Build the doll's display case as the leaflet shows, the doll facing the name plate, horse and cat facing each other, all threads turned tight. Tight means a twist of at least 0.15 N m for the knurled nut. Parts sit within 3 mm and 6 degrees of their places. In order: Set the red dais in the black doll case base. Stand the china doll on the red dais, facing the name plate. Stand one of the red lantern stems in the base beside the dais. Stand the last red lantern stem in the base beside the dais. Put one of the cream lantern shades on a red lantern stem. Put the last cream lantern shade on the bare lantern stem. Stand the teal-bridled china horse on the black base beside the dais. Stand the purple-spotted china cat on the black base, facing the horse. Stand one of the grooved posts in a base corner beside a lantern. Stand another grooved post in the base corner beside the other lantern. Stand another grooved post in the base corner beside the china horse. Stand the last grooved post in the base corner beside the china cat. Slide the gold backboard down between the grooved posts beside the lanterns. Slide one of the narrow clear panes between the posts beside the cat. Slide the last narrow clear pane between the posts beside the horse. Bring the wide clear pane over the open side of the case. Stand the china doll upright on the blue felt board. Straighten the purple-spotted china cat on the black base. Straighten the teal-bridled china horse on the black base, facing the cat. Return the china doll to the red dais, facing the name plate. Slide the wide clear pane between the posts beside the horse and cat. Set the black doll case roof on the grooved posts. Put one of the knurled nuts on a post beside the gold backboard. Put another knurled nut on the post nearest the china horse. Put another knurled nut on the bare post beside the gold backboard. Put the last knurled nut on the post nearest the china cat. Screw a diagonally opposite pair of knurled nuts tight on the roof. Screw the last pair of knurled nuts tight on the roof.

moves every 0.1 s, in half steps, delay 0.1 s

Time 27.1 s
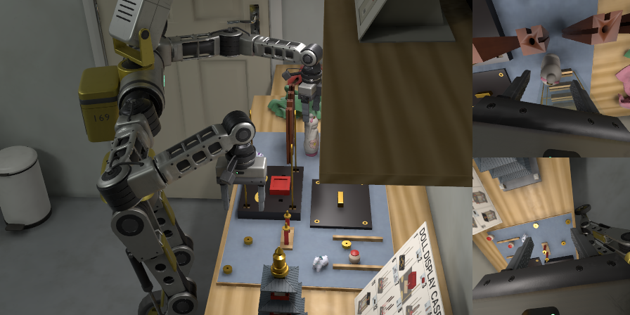C533 R490723543500600500401500513071e424692527 L547757710500600500550500587076e482699741

L500548500
L500546500
L500540500
L500524500
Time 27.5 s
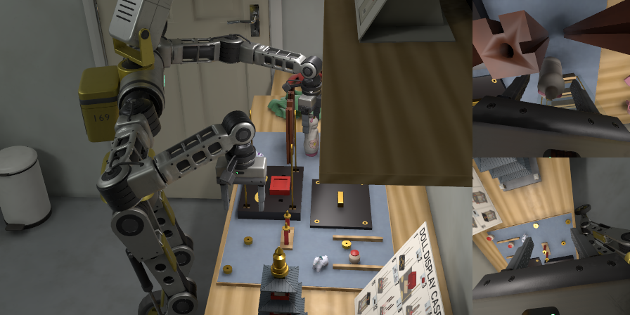C533 R490723543500600500401500513071e424692527 L547767709500600500550500587076e482705739

hold
L500500500
L500500500500500500495
hold
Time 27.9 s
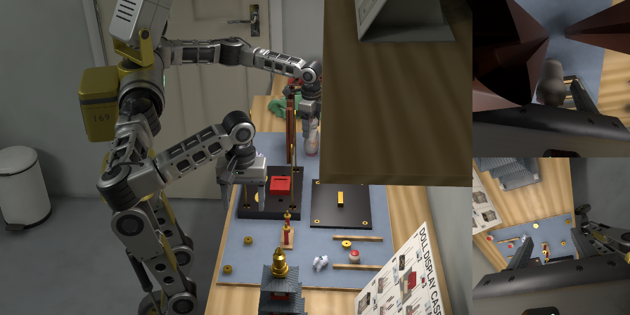C533 R490723543500600500401500513071e424692527 L547770709500600500550500587076e482706739

L500500500500500500495
hold
L500500500500500500495
hold
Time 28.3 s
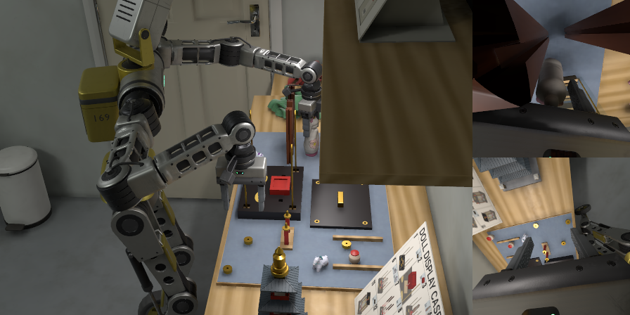C533 R490723543500600500401500513071e424692527 L547770709500600500550500587066e482706739

L500500500500500500495
hold
L500500500500500500495
hold
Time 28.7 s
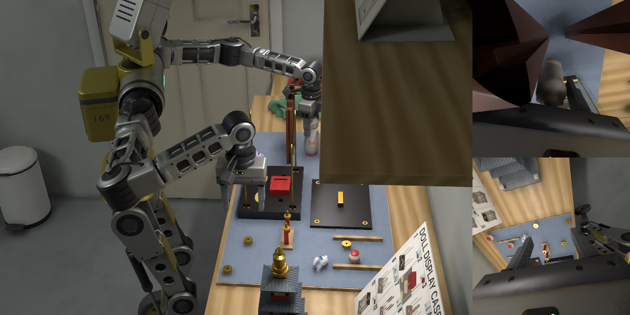C533 R490723543500600500401500513071e424692527 L547770709500600500550500587056e482706739

L500500500500500500495
hold
L500500500500500500495
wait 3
L500466500500506500500e501474508
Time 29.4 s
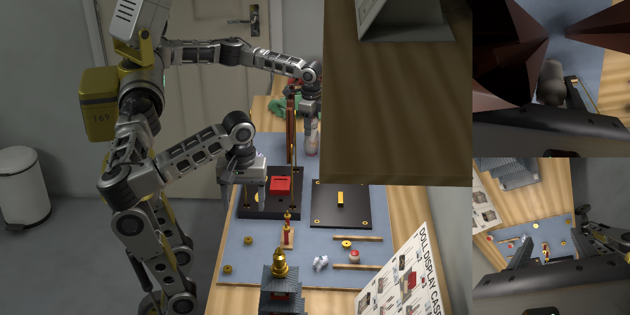C533 R490723543500600500401500513071e424692527 L547770709500600500550500587047e482706739

L500428500500516500500e503458512
L500402498500526500504
L497394492500534500500
L495390491500536500500
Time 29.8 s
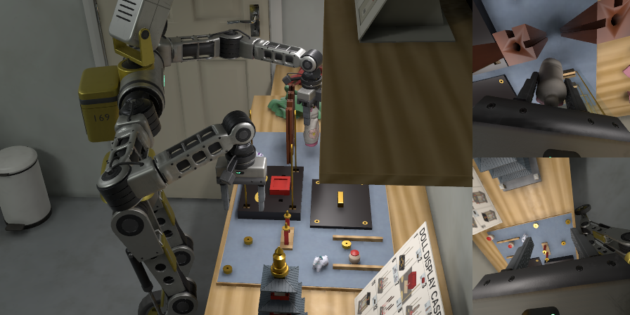C533 R490723543500600500401500513071e424692527 L547757709500600500560500580047e482699741

L492392487498538500500
L490396481498538498500
L487398473500538498500e501446492
L482404466500538498500
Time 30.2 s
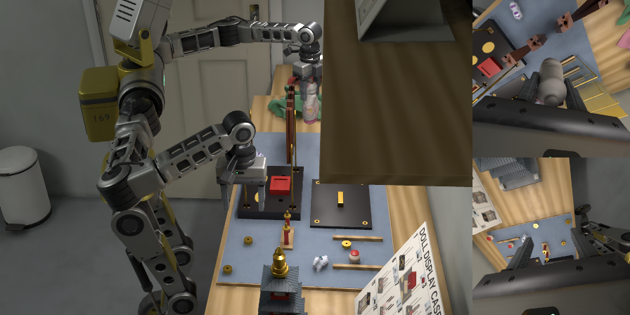C533 R490723543500600500401500513071e424692527 L545731706501600499582500557047e482685741

L476410457498538500500
L473426449496536501500
L471440445496536499500
L473454449498538498500e500470482
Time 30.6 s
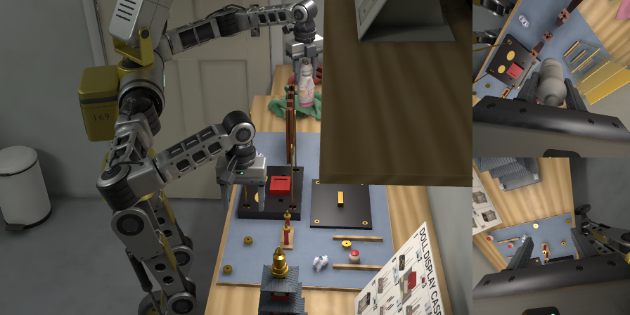C533 R490723543500600500401500513071e424692527 L539712696501600497595500531047e483678737

L476464457500538500500e497464480
L481472462500538500500e498470482
L484476468500538500500
L487480473500538500500e498478484
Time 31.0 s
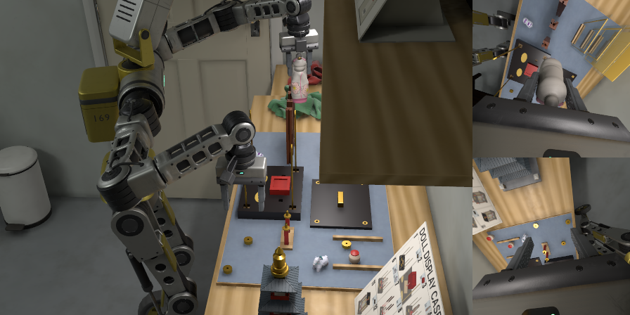C533 R490723543500600500401500513071e424692527 L535705687500600497600500505047e482672734

L489484475500536500500e498478484
L489486475502536500500e500486484
L487488475502538500500e502492484
L486490471502538500500e502494482
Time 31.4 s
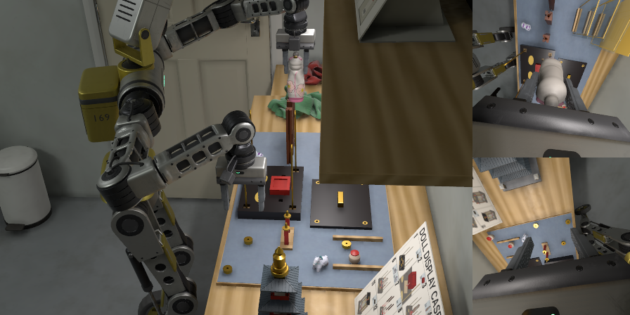C533 R490723543500600500401500513071e424692527 L532702681499600498597500477047e482669730

L486494466502538500500e499488480
L480500456502538500500e497482478
L475506449502536498500e501490476
L473514443500536498500e505500475
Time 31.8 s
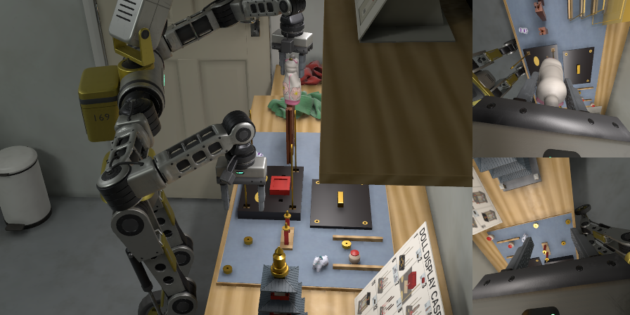C533 R490723543500600500401500513071e424692527 L528701672499600500584500446047e482666724

L472526439500538500500
L473542443500538500500
L478552450500538500500
L481560462500538500500
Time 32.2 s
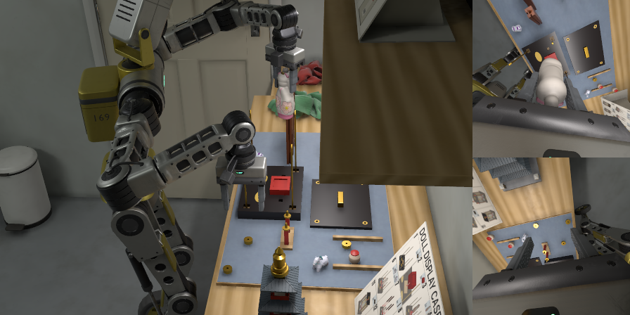C533 R490723543500600500401500513071e424692527 L522707661500600500568500427047e484668720

L484564468500538500500
L489568475500536500500
L492570481500536500500e507532495
L492572485500538500500e506532497
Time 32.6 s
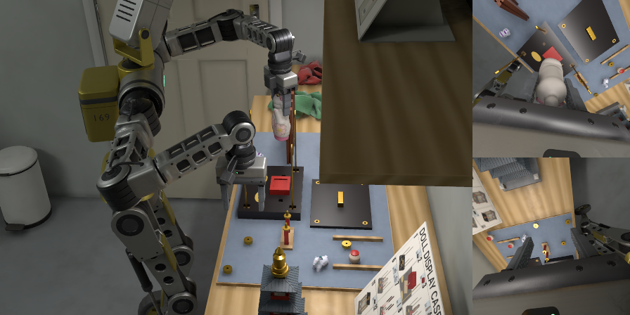C533 R490723543500600500401500513071e424692527 L518723653500600500541500409047e487678717

L492574487500538500500e505534495
L495574491500538500500e506546497
L497574494500538500500e504554501
L498572496498536500500e504548499
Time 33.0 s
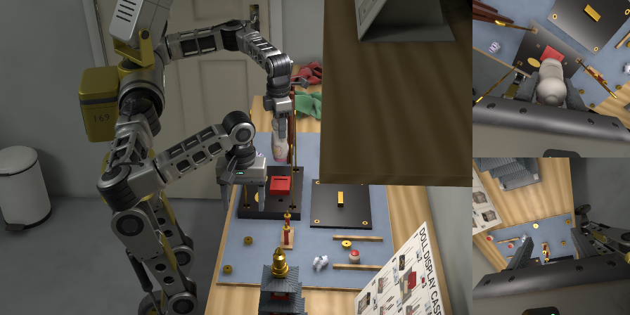C533 R490723543500600500401500513071e424692527 L517740650500600500512500401047e488688716

L498570496500534500500e500534500
L500560498500526498500
L500546500500518500500
L500524502
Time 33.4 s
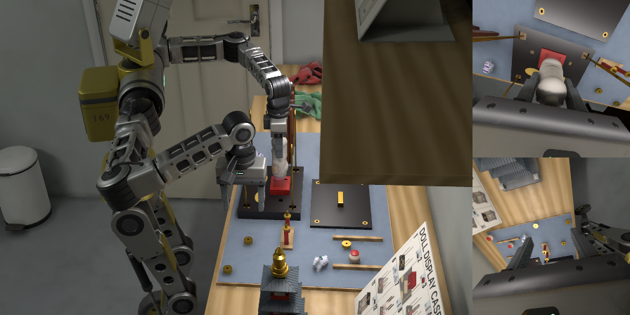C533 R490723543500600500401500513071e424692527 L517753649500600500491500400047e488693716

L500506500500502500500
hold
hold
hold
hold
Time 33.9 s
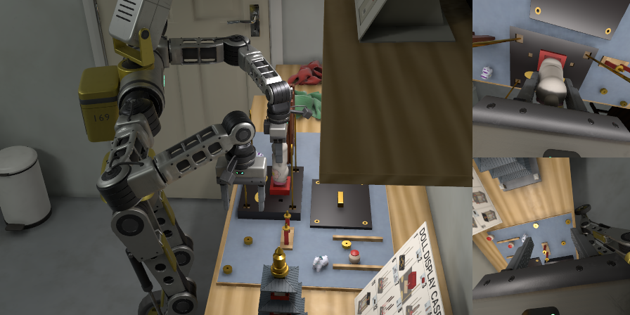C533 R490723543500600500401500513071e424692527 L517757650500600500487500401047e488695715

L500510500
L498522500
L498518500
hold
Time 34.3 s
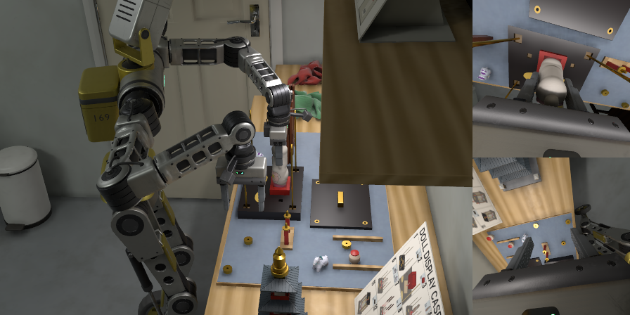C533 R490723543500600500401500513071e424692527 L517759650500600500487500401047e488696715

hold
L500502500500500500510
hold
hold
hold
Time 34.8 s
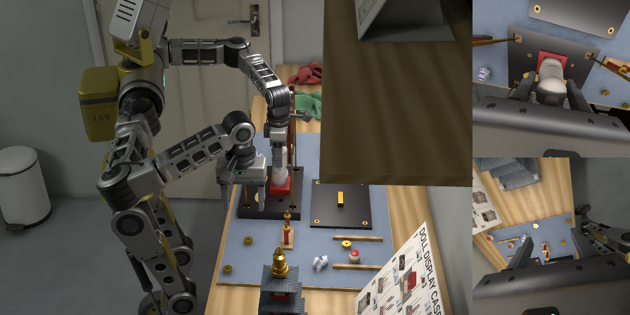C533 R490723543500600500401500513071e424692527 L517760650500600500487500401057e488697715

hold
hold
R513520521506508499497 L500468500
R527542541510518499488 L500436500
R535556552512522497500 L500418500
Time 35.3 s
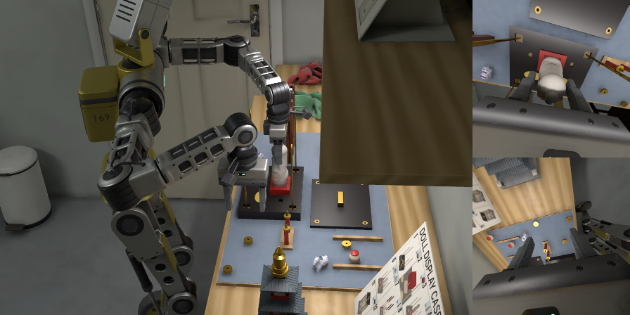C533 R493727547500600503402500519059e426692527 L517753649500600500487500401057e488694716

R538562560514524496491 L501414504500498500500
R540564563516524496500 L500422518500494500500e498454514
R540566563513524494491 L501434536500492500500
R540564563511524495500 L502444560500492500500
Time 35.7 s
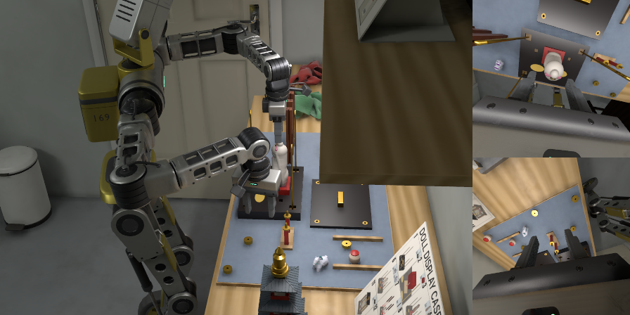C533 R501740559504599512406500535041e430691527 L517737652500600500490500401057e488686718

R541562565511522495491 L502450580500492500500
R541562565511522493500 L502462593500490502500
R539562566513524490494 L500470597500490502500
R537560566513526490500 L498480597500490500500e470492580
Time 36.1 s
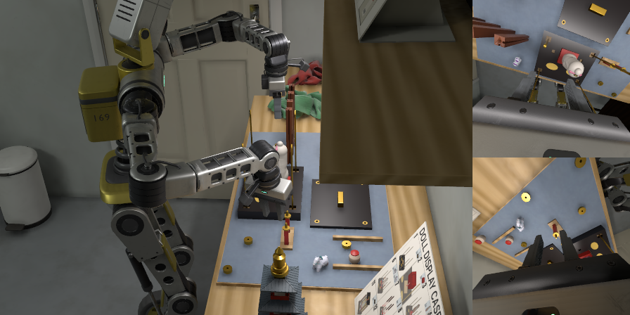C533 R509754574511597519414500551026e439692529 L517727670500600500497500400057e485681732

R535558566511526491500 L498486599500490500500e465490577
R532550559511524491500 L501490601500490500500
R524538547509518493500 L501492601502488500500
R513520525505510495500 L500496599502486502500
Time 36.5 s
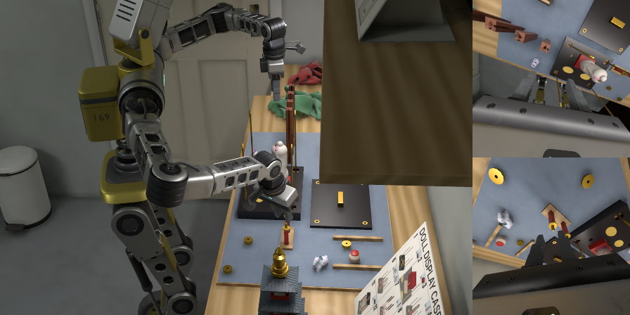C533 R517766587521595525425500566026e449695531 L517724693501600499505499400057e477680750

L502496598500486502500
R500500500 L504496594500486500500
L505496586500488500500e461498541
L505498570500490500500
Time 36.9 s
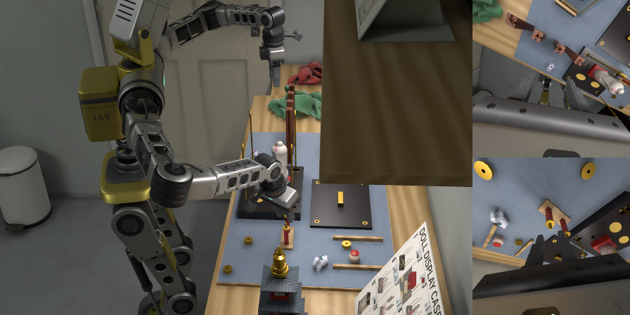C533 R518768589523594526427500568026e451696532 L517723714500600500515500401057e468682763

L504498550502492500500
L501498526
hold
hold
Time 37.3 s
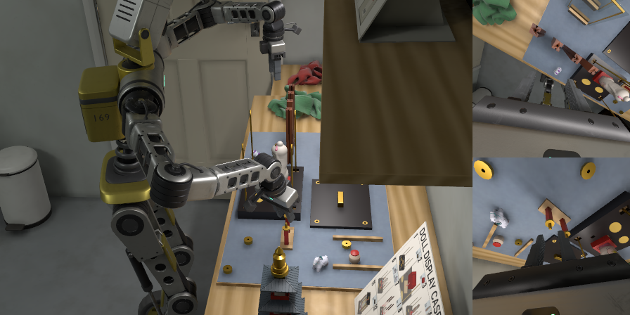C533 R518768589523594526427500568026e451696532 L518723723500600500520500402057e463682767

hold
R500514500
R500530500498500500500
R500536500
R500530500e513498504
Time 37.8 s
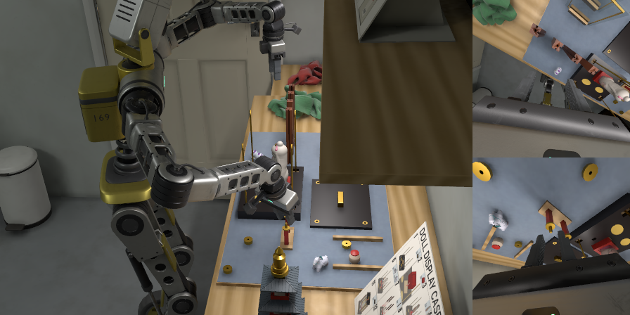C533 R518772589523594525427500568026e452697533 L518723723500600500520500402057e463682767

R498518500e504498501
R500504500
hold
R500500500500500500474
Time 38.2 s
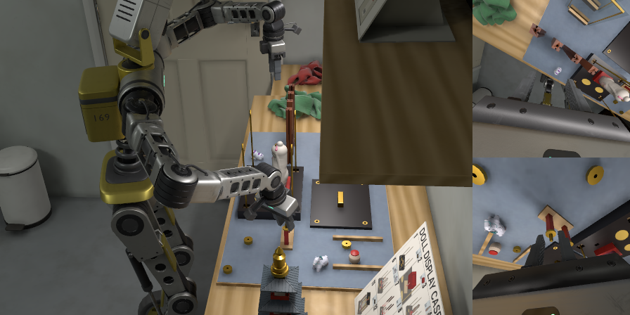C533 R517775589523594525427500568026e453697533 L518723723500600500520500402057e463682767

hold
R500500500
hold
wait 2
R500468500500504500500
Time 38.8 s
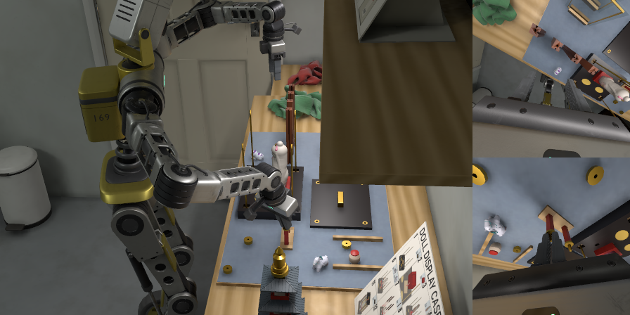C533 R517775589523594525427500568005e453697533 L518723723500600500520500402057e463682767

R502434502500510500500
R511416511500520500500
R521414520500530500500
R528420531500534500500
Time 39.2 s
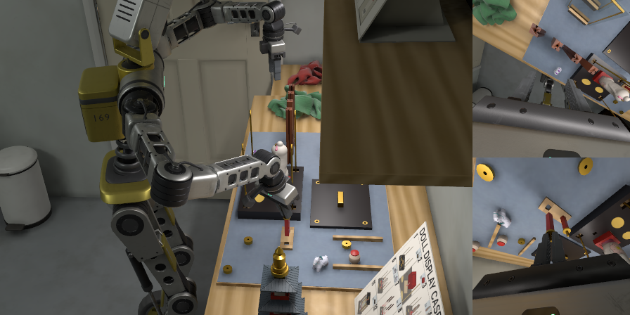C533 R518763590525594523433500574005e451695532 L518723723500600500520500402057e463682767

R536428542500536500500
R541436553500536500500e569480532
R544442563500536500500e574476543
R543450571500536500500e579476554
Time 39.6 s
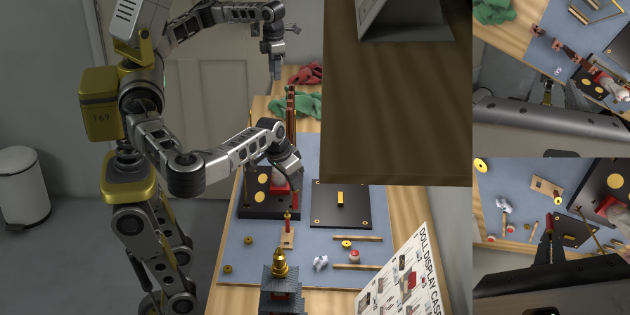C533 R527745601531594514458500591005e466690539 L518722723500600500520500402057e463682767

R540456578500536500500
R533462585500536500500
R526468592500536500500
R514474595500536498500
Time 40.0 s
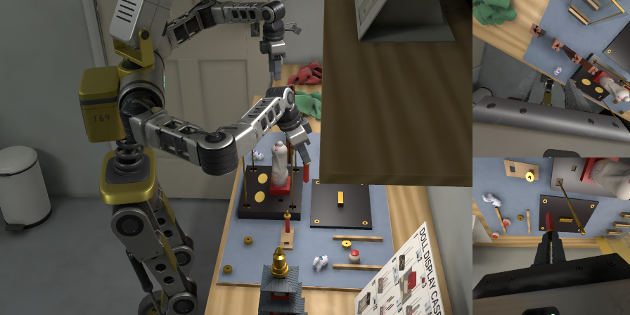C533 R535736619533594505484500599005e484685556 L518723723500600500520500402057e463682767

R504482594500534498500
R491492592502534500500
R483500589502536500500
R476508582500536500500
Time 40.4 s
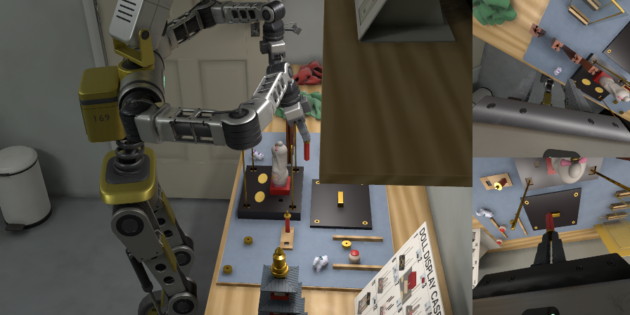C533 R535733640534594496511500599005e494683576 L518723723500600500520500402057e463682767

R473514574500536500500
R470520564502536500500
R469526554502534500500e510502565
R469532544500534500500e508508562
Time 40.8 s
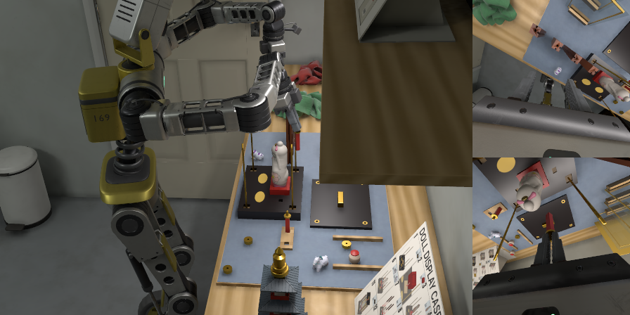C533 R530735654532594488535500594005e498683590 L518723723500600500520500402057e463682767

R471536540500536500500
R472546534500534500500
R473558528500532500500
R482574516500522500500
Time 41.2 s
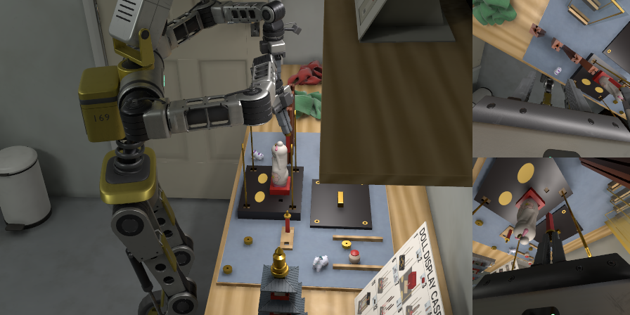C533 R523744663528594480558500581005e499687603 L518723723500600500520500402057e463682767

R491586507500512500500
R494580503
R498564502
R500536502
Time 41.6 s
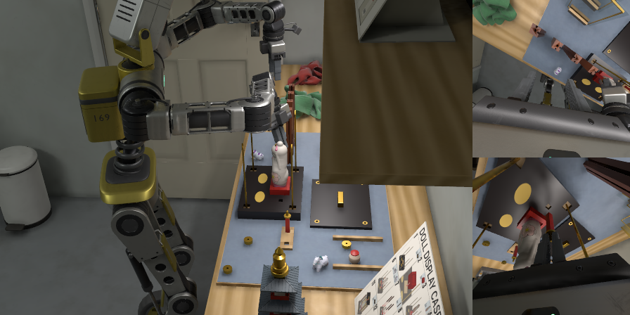C533 R521761665525594476568501574005e499697608 L518723723500600500520500402057e463682767

R500512500
hold
hold
R500508500
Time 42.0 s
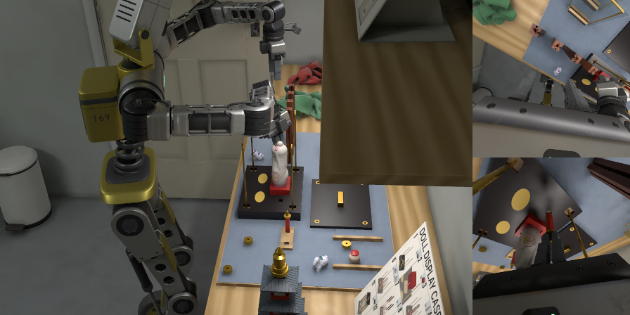C533 R521766665525594477567500574005e499699608 L518723723500600500520500402057e463682767

R500518500
R500522500
R500518500
hold
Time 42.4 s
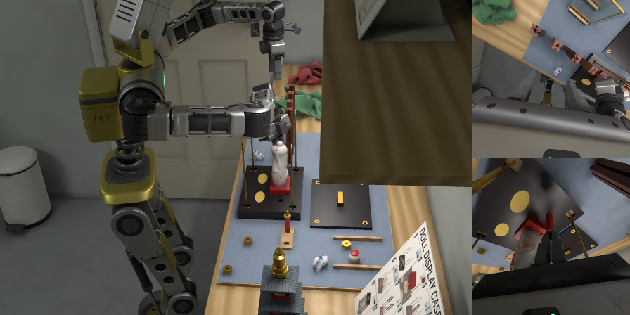C533 R521770665525594476567501574005e499701609 L518723723500600500520500402057e463682767

R500502500
hold
hold
R500502500500500500510
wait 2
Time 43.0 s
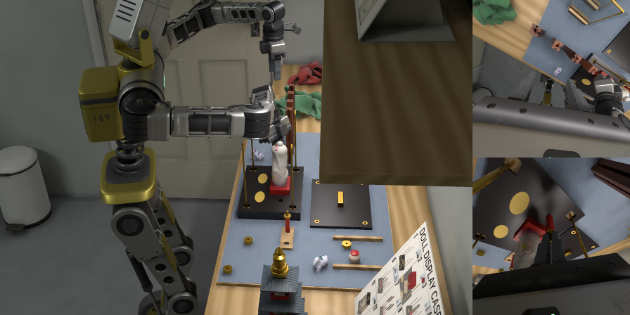C533 R521770665525594477567500574013e499701609 L518723723500600500520500402057e463682767

hold
hold
hold
hold
